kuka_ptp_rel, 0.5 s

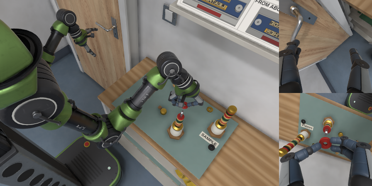R joints 15 12 122 -34 -99 -145, 494 -402 1076, 4 -8 -100, -41 91 -9, 20, tips 0 -18 128, 12 19 131, -12 19 131. L joints 9 0 121 18 -116 28, 530 258 997, 64 10 -76, -61 -53 -59, 126, tips 0 75 145, 12 -74 147, -12 -74 147. Torso joints 702. Base. Camera 80 -552 1775, 39 39 -83, 68 -73 -2

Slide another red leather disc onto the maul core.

R: PTP_REL {A1 1.42, A2 -2.84, A3 -0.70, A4 1.65, A5 2.66, A6 1.07}
R: GRIP(4.9)
